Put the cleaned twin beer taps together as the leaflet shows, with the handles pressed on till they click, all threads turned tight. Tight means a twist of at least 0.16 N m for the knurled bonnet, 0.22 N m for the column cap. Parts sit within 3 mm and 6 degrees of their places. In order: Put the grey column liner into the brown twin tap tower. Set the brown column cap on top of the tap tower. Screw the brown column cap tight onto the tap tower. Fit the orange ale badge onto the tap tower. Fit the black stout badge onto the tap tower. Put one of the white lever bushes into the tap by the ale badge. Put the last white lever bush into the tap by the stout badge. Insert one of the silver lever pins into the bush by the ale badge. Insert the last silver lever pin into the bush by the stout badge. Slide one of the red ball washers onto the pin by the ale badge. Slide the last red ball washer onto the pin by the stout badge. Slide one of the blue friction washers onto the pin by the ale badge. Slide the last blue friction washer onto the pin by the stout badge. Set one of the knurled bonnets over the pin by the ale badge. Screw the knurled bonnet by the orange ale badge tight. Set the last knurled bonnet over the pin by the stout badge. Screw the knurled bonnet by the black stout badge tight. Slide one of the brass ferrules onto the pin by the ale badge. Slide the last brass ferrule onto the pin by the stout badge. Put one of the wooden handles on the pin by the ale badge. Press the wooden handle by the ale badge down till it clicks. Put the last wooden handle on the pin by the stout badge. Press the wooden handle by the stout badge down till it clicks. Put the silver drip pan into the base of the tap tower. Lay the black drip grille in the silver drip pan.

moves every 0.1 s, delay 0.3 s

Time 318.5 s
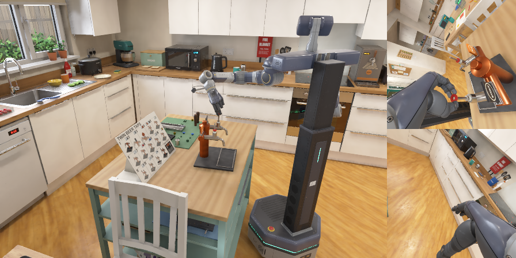C524 R737650750500600500464500593096t515488623i521606624m504606625r487607622l472604602e741657678 L539642633531595503488500599013t515468625i523439625m507441626r490457556l478458551e584604702

L503502499498500518500
L502501499499500511500
hold
Lt499492498i499504499
hold
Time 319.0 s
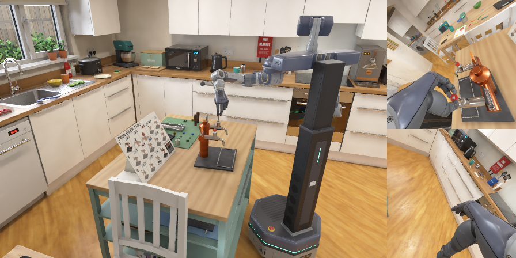C524 R737650750500600500464500593096t515488623i521606624m504606625r487607622l472604602e741657678 L539643633500600500488500599013t516467625i524439625m506441625r490457556l478458551e597610705

hold
hold
L501507499
L501515499
L500517499
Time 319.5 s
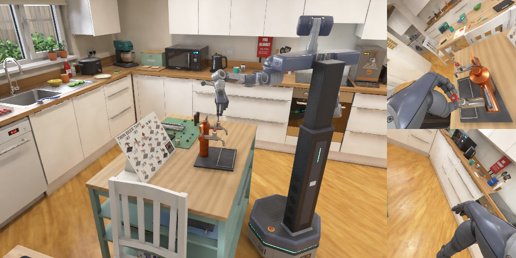C524 R737650750500600500464500593096t515488623i521606624m504606625r487607622l472604602e741657678 L539643633500600500488500599013t515468625i524439625m506441625r490457556l478458551e597610705

L500516499
L500513499
L500510499
hold
hold
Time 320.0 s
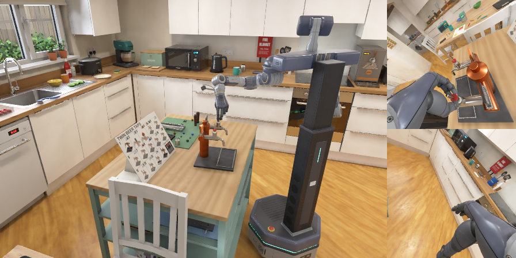C524 R737650750500600500464500593096t515488623i521606624m504606625r487607622l472604602e741657678 L539651633500600500488500599013t515468625i524439625m506441625r490457556l478458551e599615704

L500500499
Le501497502
hold
hold
Lt500494498i499503499m500504498
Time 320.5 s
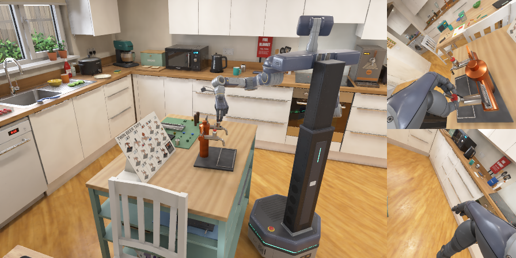C524 R737650750500600500464500593096t515488623i521606624m504606625r487607622l472604602e741657678 L539653633500600500488500599013t515468625i524439625m506441625r490457556l478458551e599615704

Lt500498500i500501500m500501500
Lt500501500i500499500m500499500
Lt500502500i500498500m500498500
Lt500503500i500496500m500496500
Lt500504500i500495500m500495500
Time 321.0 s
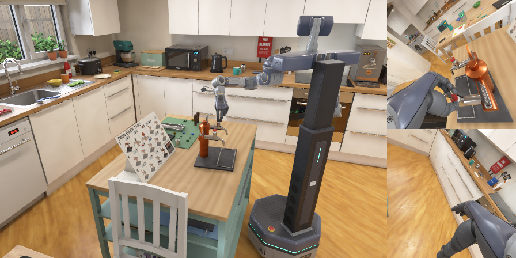C524 R737650750500600500464500593096t515488623i521606624m504606625r487607622l472604602e741657678 L539653633500600500488500599014t515469625i524439625m506440626r490457556l478458551e600615704

Lt500510500i500490500m500489500r500502504l500501504
Lt500508499i500492500r500501504l500501503
Lr500501505l501502506
Lr500500504l501501503
Lr500500502l500500503
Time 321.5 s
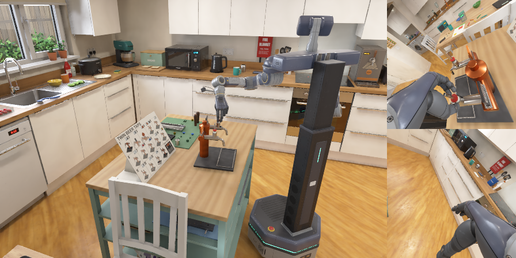C524 R737650750500600500464500593096t515488623i521606624m504606625r487607622l472604602e741657678 L539653633500600500488500599033t515477625i524429625m506430626r490458559l478459553e600615704

Lr500500502l500500502
Lr500500502
hold
L500497499r500501501l501500501
L500487499r500501501
L500476500500501500500l501500501
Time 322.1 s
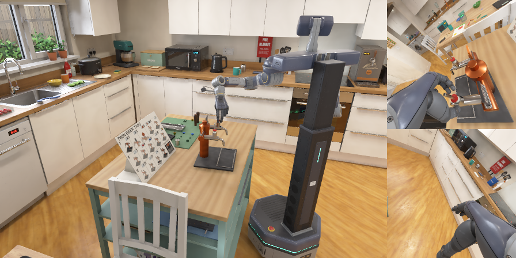C524 R737650750500600500464500593096t515488623i521606624m504606625r487607622l472604602e741657678 L539653633500600500488500599037t515479624i524428625m506428626r490458564l478460558e600615704

L496465506500503500500r500501501
L491459513500507500500e497477507
L485467522500512500500e501479506
L480482531500516500500e508488505
L477498535500517500500e511497503
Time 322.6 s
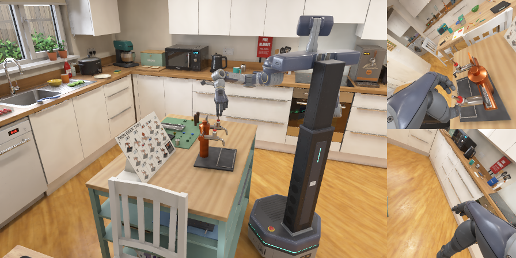C524 R737650750500600500464500593096t515488623i521606624m504606625r487607622l472604602e741657678 L537638636500600500493500600037t515479624i524428625m506428626r490460566l479461559e598607706

L477511535500518500500e511504501
L477523533501518500500e512510500
L478530533501517500500e509513498
L479534531500516500500e508515497
L480536529500515500500e506516496
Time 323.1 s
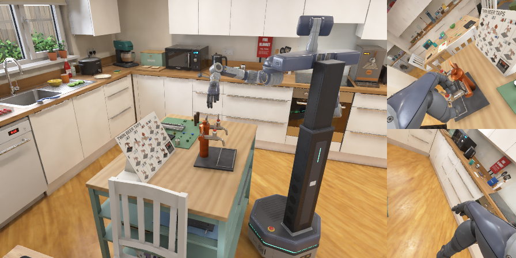C524 R737650750500600500464500593096t515488623i521606624m504606625r487607622l472604602e741657678 L524639655500600500526500597037t515479624i524428625m506428626r490460566l479461559e603607707

L481538528501514501500e504516495
L482540527501514501500e502516494
L483540526501514500500
L483540525501513500500
L483541525501513500500
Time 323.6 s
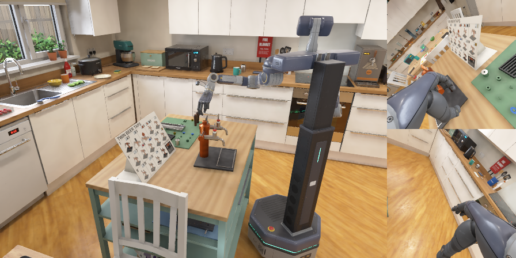C524 R737650750500600500464500593096t515488623i521606624m504606625r487607622l472604602e742657678 L513659672500600499553500585037t515479624i524428625m506428626r490460566l479461559e605615705

L483541525500513501500e493514491
L483540525500513501500
L483540525501513500500
L484539523501513500500
L486536520500511501500
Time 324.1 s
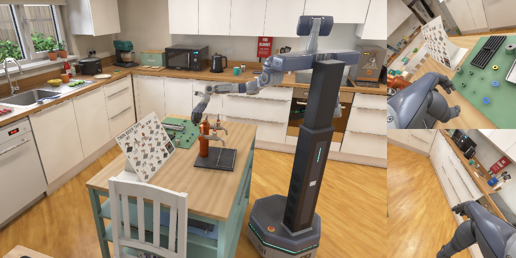C524 R737650750500600500464500593096t515488623i521606624m504606625r487607622l472604602e741657678 L503683687500600499572500569037t515479624i524428625m506428626r490460566l479461559e601624700

L490529513500507501500
L495520506501504501500
L498510501e496501498
hold
hold
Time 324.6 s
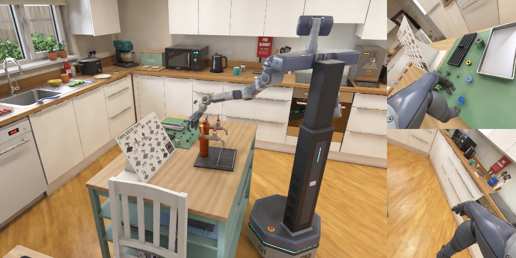C524 R737650750500600500464500593096t515488623i521606624m504606625r487607622l472604602e741657678 L497701696500600500583500556037t515479624i524428625m506428626r490460566l479461559e594630693

L501499499
hold
hold
L500505499
L500512499
L500514499
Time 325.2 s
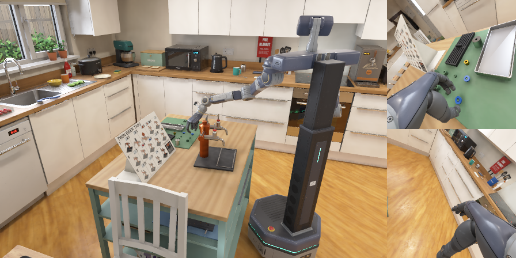C524 R737650750500600500464500593096t515488623i521606624m504606625r487607622l472604602e741657678 L497702696500600500583500556037t515479624i524428625m506428626r490460566l479461559e594630694

L500511499
L500506499
hold
hold
hold
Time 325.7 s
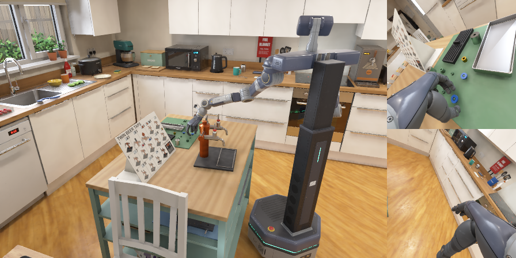C524 R737650750500600500464500593096t515488623i521606624m504606625r487607622l472604602e741657678 L497708696500600500583500556037t515479624i524428625m506428626r490460566l479461559e592632691

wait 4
Lt500496500i500505500m500506500
hold
Lt500496500i500505500
Lt500497500i500505500m500506499
Lt500497500i500505500m500506500
Lt500497500i500505500
Lt500496500i500505500m500505500
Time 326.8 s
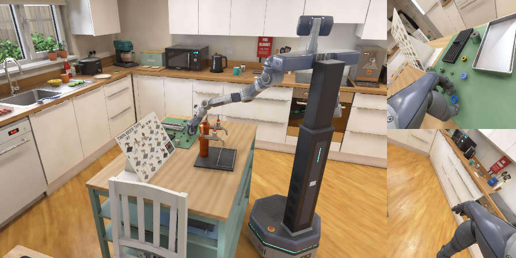C524 R737650750500600500464500593096t515488623i521606624m504606625r487607622l472604602e741657678 L497708696500600500583500556027t515475624i524433625m506433626r490460566l479461559e592632691

Li500505500m500505500
Lt499496500i500505500m501505500
Lt499501500i500505500m501500500
Li500506500
Lt500498500i499501500m500503499
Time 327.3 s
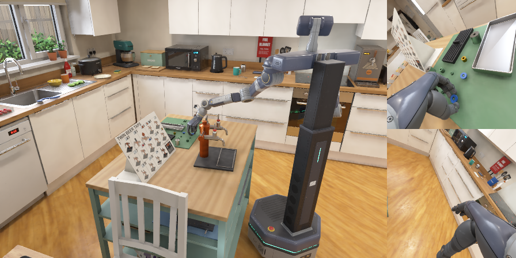C524 R737650750500600500464500593096t515488623i521606624m504606625r487607622l472604602e741657678 L497708696500600500583500556016t516472624i524440626m506441626r490460566l479461559e592632691

Lt501492499i499501499m499506498
Lt501489498i499503498m499507498r500500497l500500497
L501499500i499504498m499505498
Li499505499m500506498r500500497
Lt500491498r500500497l501500498
